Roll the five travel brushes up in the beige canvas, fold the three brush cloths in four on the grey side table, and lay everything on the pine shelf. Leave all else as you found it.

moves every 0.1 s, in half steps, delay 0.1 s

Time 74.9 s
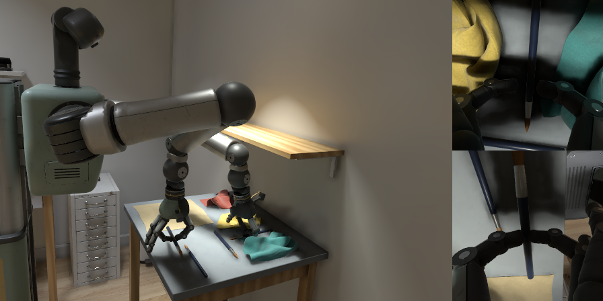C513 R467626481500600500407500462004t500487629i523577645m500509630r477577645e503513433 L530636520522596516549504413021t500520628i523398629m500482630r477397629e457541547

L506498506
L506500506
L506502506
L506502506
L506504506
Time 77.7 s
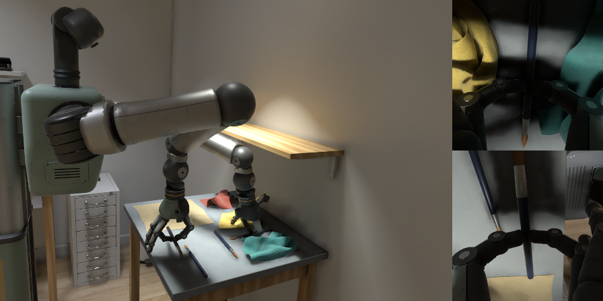C513 R467626481500600500407500462004t500487629i523577645m500509630r477577645e503513433 L534638522522596516549504413006t500514629i523398630m500491630r477398629e457543543

L497500501i500506505r500506505
Li500506505r500506505
Li500506505r500506505
Li500506504r500506505
Li500503502
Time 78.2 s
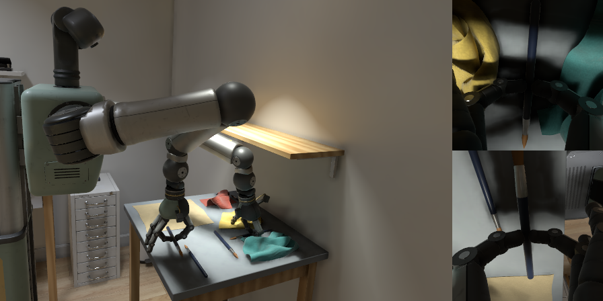C513 R467626481500600500407500462004t500487629i523577645m500509630r477577645e503513433 L534638522522596517549504413004t500514629i523406637m500492630r477399630e457543542

hold
Li500502501r500506505
hold
L498500499
Li500503502
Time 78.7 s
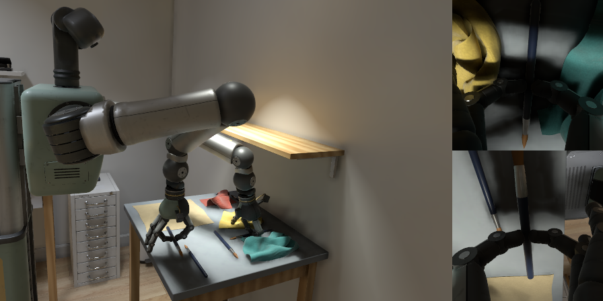C513 R467626481500600500407500462004t500487629i523577645m500509630r477577645e503513433 L534638522522596517549505413004t500514629i523410639m500492630r477399631e457543542

hold
hold
L497494501498500499500
L496490499
L494484498t500496498i500502501m500506497r500506505
L491480496t500497499m500504498r500506505
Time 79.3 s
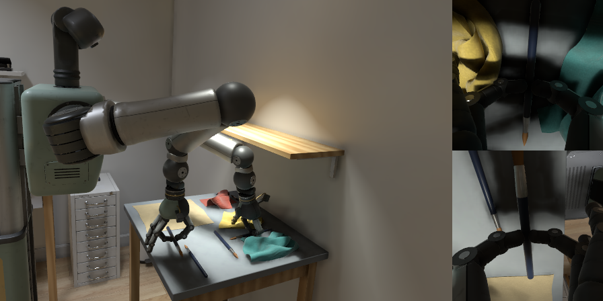C513 R467626481500600500407500462004t500487629i523577645m500509630r477577645e503513433 L534637522522596517549504413004t500513629i523413641m500492630r477403634e457543542

L486480496i500500499m500503499r500506504
L483482496498500499500i500498499r500501500
L484484495i500497498r500497498
L484484495t500498499i500496498r500499499
L483484493
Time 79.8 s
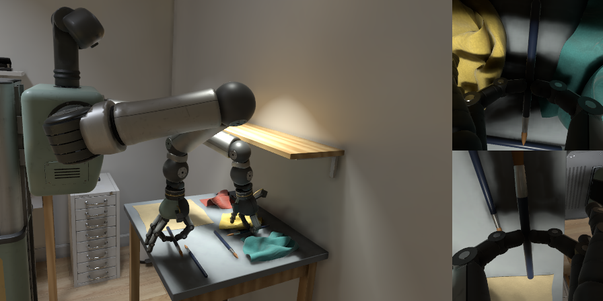C513 R467626481500600500407500462004t500487629i523577645m500509630r477577645e503513433 L531633520522596516549503413004t500513629i523412640m500492631r477408637e457539547

L482484495r500499499
Rm500493496 L482484495
L482484495
L484486495
L486488496
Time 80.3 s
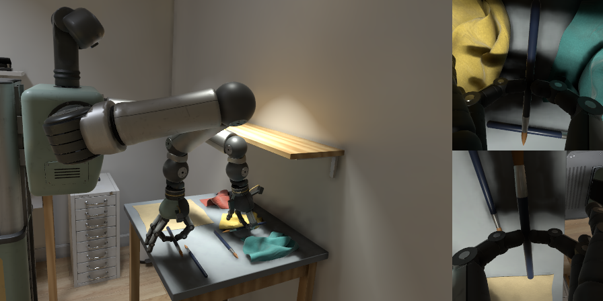C513 R467626481500600500407500462004t500487629i523577645m500509630r477577645e503513433 L527629519522596516549503413004t500513629i523410639m500492631r477408638e456537550

L491492496
L492494497
L494494498
hold
hold
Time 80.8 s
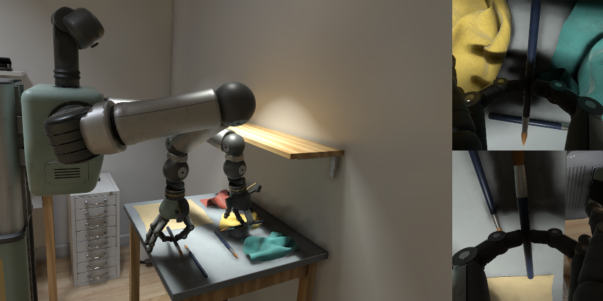C513 R467626481500600500407500462004t500487629i523577645m500509630r477577645e503513433 L525627518522596516549503413004t500513629i523410639m500492631r477408638e456536551

hold
L486496507500494500500e498492506
L471494515498486499500e495480518
L458490520498480499500e492474526
L450490522498476499500e490472529
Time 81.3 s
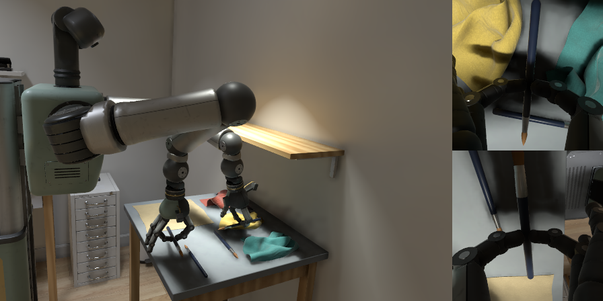C513 R467626481500600500407500462004t500487629i523577645m500509630r477577645e503513433 L521626520522596517555503416004t500513629i523410639m500492631r477408638e456533553

L447490525498474499500e489474531
L449488526497472501500e489472528
L449490526497472501500t500497498m500504497e488472526
L449490526498474499500t500498499m500504498e486468524
L450490525498474499500t500497498r500497498e488468518
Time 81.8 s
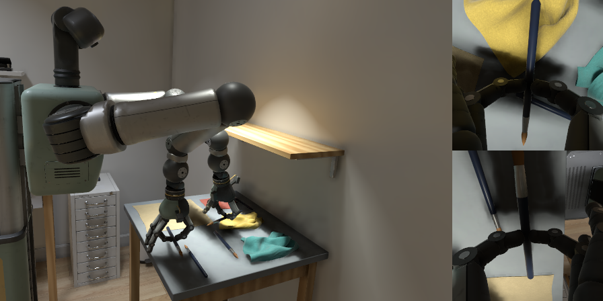C513 R467626482500600500407500462004t500487629i523577645m500509630r477577645e503513433 L508624527518596520574501433004t500513629i523410639m500492631r477408638e452525562

L447490525499472502500i500501501m500505497r500498499e487472520
L452492526499474502500i500503501r500499499e489480517
L455496528500474500500i500502501e489482517
L460500529500472500500m500504498r500501501e491480511
L463500531502472501500t500498499i500501500m500503498r500502501
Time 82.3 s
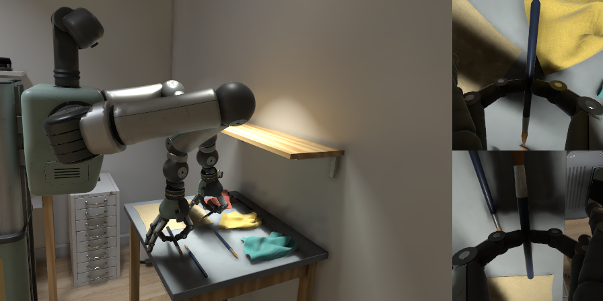C513 R467626482500600500407500462004t500487629i523577645m500509630r477577645e503513433 L495623534513596523588500453004t500513629i523412640m500492631r477407637e449518568

L466502530502474501500i500499500m500504498r500501501
L467502531502472501500i500499499m500503498r500499499e491494513
L467502531503472499500i500498499r500499499e492486509
L467502529503474499500i500499499r500497498e492486509
L466504530502472501500
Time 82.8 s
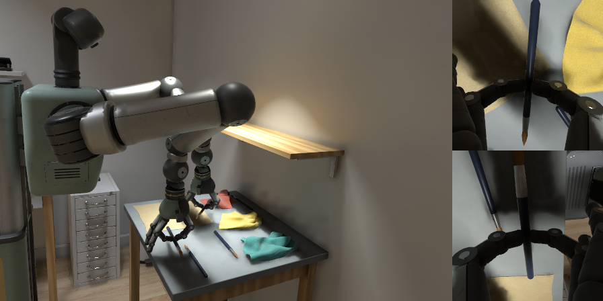C513 R467626482500600500407500462004t500487629i523577645m500509630r477577645e503513433 L486624543506596528597500478004t500513629i523411639m500492631r477409639e446514571

L466504530502472501500
L467504531503472499500e490494515
L466502533503474499500e490482508
L467500529503474499500
L466502530502472501500
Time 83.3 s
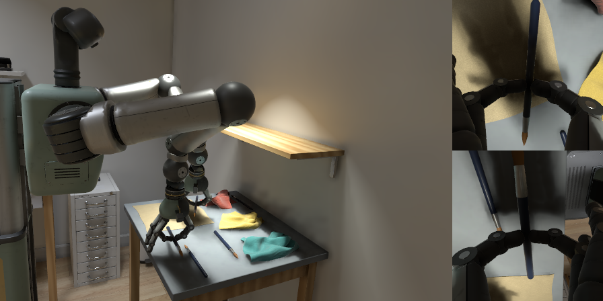C513 R467626482500600500407500462004t500487629i523577645m500509630r477577645e503513433 L477625551499595530600501503004t500513629i523410639m500492631r477405636e443512575

L467504531502472501500
L467506531503474499500
L467510531503474499500
L469516532500474500500
L476522530500476500500
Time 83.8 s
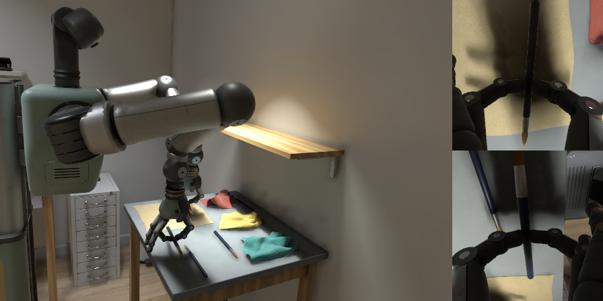C513 R467626482500600500407500462004t500487629i523577645m500509630r477577645e503513433 L469627560491595530596500529004t500513629i523410639m500492631r477405636e439514582

L484526525500480500500
L488524518500486500500
L491518513500492500500
L496508507
hold
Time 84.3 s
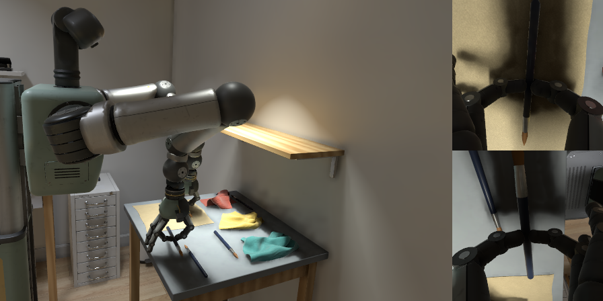C513 R467626482500600500407500462004t500487629i523577645m500509630r477577645e503513433 L465633565486595528591501542004t500513629i523410639m500492631r477405636e437519587

L498498499501500498500
hold
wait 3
L499498497
L501498496
hold
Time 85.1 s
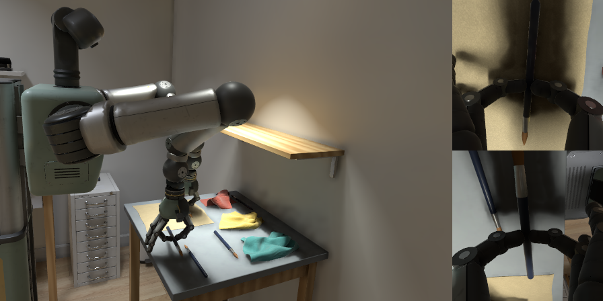C513 R467626482500600500407500462004t500487629i523577645m500509630r477577645e503513433 L465633565487595529591500542004t500513629i523410639m500492631r477405636e437519587

hold
hold
L498500499
L498504499
L498508499
L498510499
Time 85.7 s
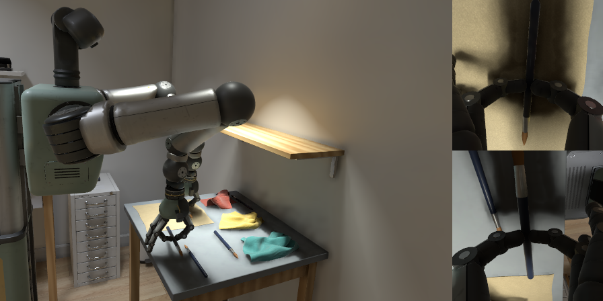C513 R467626482500600500407500462004t500487629i523577645m500509630r477577645e503513433 L466634565487595529591500542004t500513629i523410639m500492631r477405636e437519587

L500508500
L500508500
L498508499
L498498499t500497499m500505498
Lt500497498i500501501r500502502
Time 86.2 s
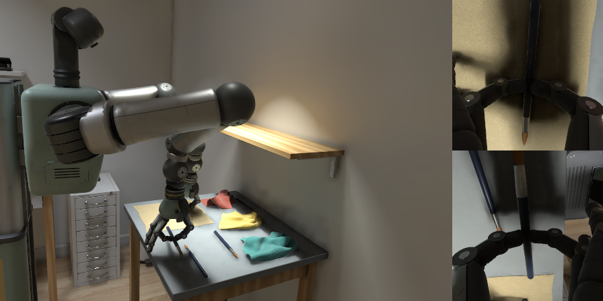C513 R467626482500600500407500462004t500487629i523577645m500509630r477577645e503513433 L466636565486595528591501542004t500513629i523410639m500492631r477403634e438521586

Li500502501r500503502
Li500503502m500505497
hold
Li500502501r500505503
Lr500506504
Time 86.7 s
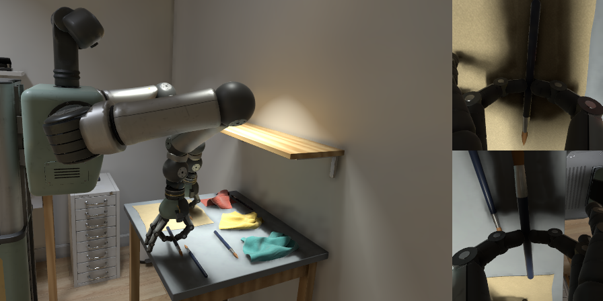C513 R467626482500600500407500462004t500487629i523577645m500509630r477577645e503513433 L466636565487595528591500542004t500513629i523413640m500492631r477404635e438521586

L497500501t500498499i500498499m500502498r500503502
Lt500503499i500490494m500496499r500497498
Lt500507501i500487491m500490500r500493494
Lt500508501i500488491m500489500r500492494
L497498498t500506500i500494495
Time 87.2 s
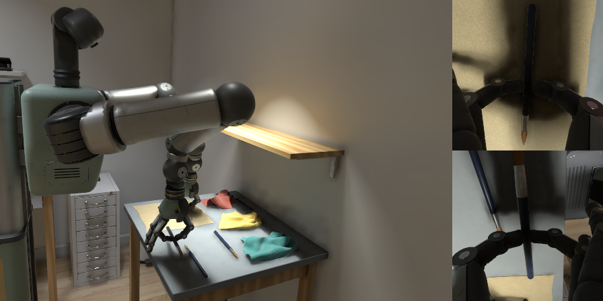C513 R467626482500600500407500462004t500487629i523577645m500509630r477577645e503513433 L466636565487595528591500542012t500516629i523403635m500487630r477402633e438521587

Lm500496500
Li500496496
hold
hold
hold
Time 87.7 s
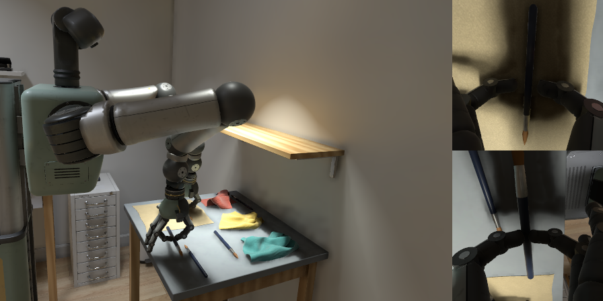C513 R467626482500600500407500462004t500487629i523577645m500509630r477577645e503513433 L466636565487595529591500542022t500520629i523400632m500481630r477397629e438521587

Li500497498
hold
Li500496496
Li500498498
hold
hold
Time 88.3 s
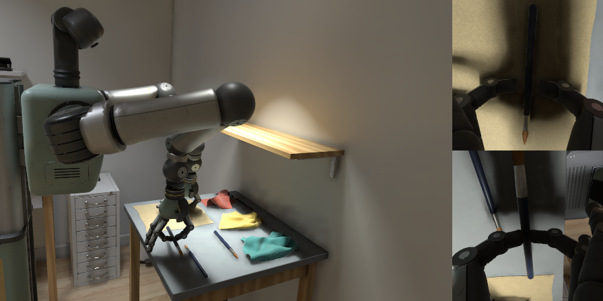C513 R467626482500600500407500462004t500487629i523577645m500509630r477577645e503513433 L466636565487595529591500542022t500521629i523397629m500481630r477397629e438521586

L498488499
L500476500
Rt500504498m500494497 L500466500
L498460499
L498462499499500502500
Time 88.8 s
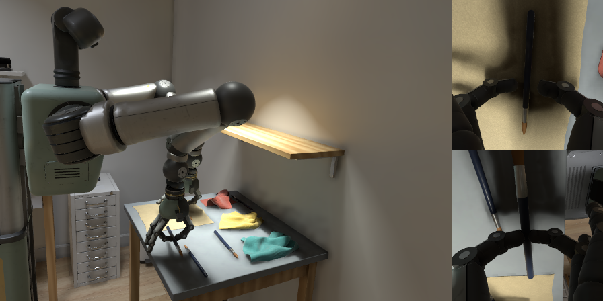C513 R467626482500600500407500462004t500487629i523577645m500509630r477577645e503513433 L466631565487595529591500542022t500521629i523397629m500481630r477397629e437518587

L501466498
L498474499e497476493
L498480499e499474490
L498488499
hold
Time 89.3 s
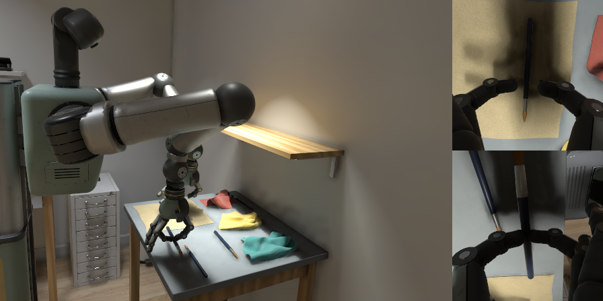C513 R467626482500600500407500462004t500487629i523577645m500509631r477577645e503513433 L466623565487595528591500542022t500521629i523397629m500481630r477397629e435511587

hold
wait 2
B500504500
B500517500
B500533500
B500544500
